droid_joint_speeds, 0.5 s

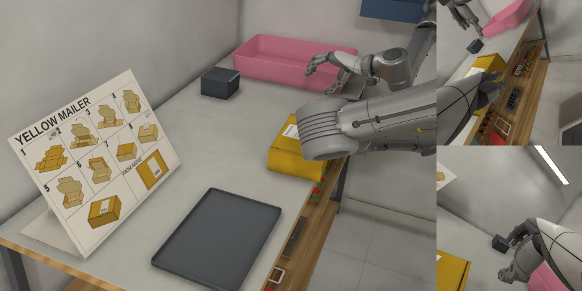R joints 34 71 -82 131 -30 -84 114, 544 -317 958, 57 -14 -81, 78 -21 59, 62, tips 12 12 134, 25 90 136, 6 91 136, -11 91 131. L joints 65 18 -110 126 15 -78 96, 336 -102 824, -8 8 -99, -74 67 11, 40, tips 30 -104 101, 29 -155 105, 5 -165 110, -19 -157 105. Torso joints 779. Base. Camera 354 1014 1512, 31 -80 -52, -93 -37 2

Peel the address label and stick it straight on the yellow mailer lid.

[0.00, 0.01, 0.00, 0.01, 0.01, 0.00, 0.00, 0.40, 0.000, 0.000, 0.000, 0.000, 0.000, 0.000, 0.000, 0.000, 0.000, 0.000, 0.000, 0.000, 0.09, 0.09, 0.08, -0.17, 0.13, 0.26, -0.13, 0.61, 0.000, 0.000, 0.000, 0.000, 0.000, 0.000, 0.000, 0.000, 0.000, -0.002, 0.000, 0.000, -0.003, 0.000, 0.000, 0.000]
